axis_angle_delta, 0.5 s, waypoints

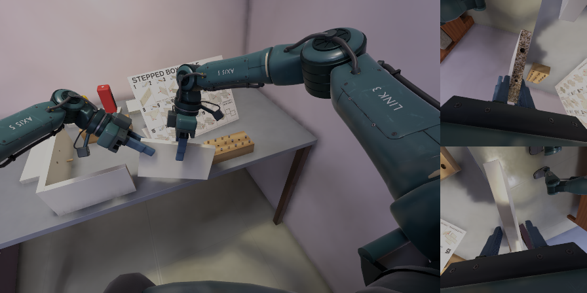R 552 -83 172, -13 32 -94, -97 14 18, 50. L 568 -7 193, -22 -71 -67, 97 -14 -17, 18. Base. Head -22 42. Camera 107 -31 577, 69 -28 -67, -37 -93 0

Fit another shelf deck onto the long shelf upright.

right position: -0.1 0.0 0.1; gripper: 0.0
left position: 0.0 0.0 0.1; rotation: -0.96 0.26 0.00 0.4; gripper: 0.1
base: 0.0 0.0 0.0
